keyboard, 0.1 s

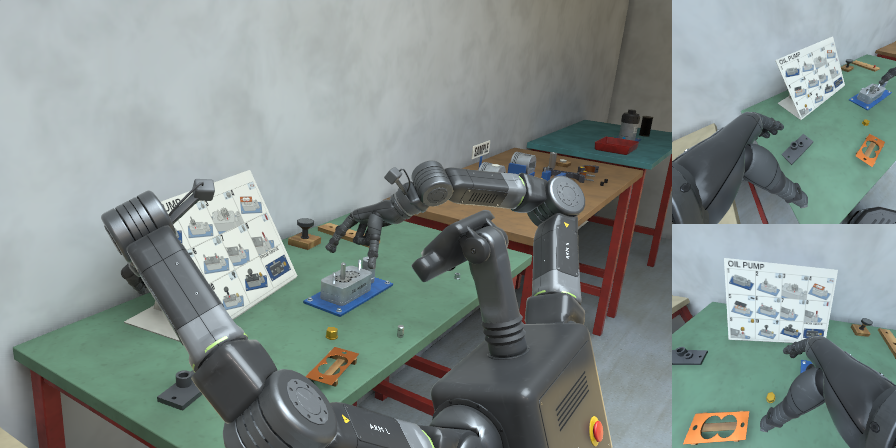R 58 520 1302, -36 87 -35, -70 -1 72, 96, tips 15 -12 123, 23 104 125, 6 107 125, -10 40 66, -22 40 59. L -209 450 938, 39 86 32, 63 0 -78, 96, tips 15 12 123, 21 -106 124, 4 -106 125, -13 -107 122, -28 -104 102. Base. Camera 714, 2 33 94, 100 -5 0

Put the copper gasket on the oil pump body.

R> a2 f1 w1 L> a2 f1 w1
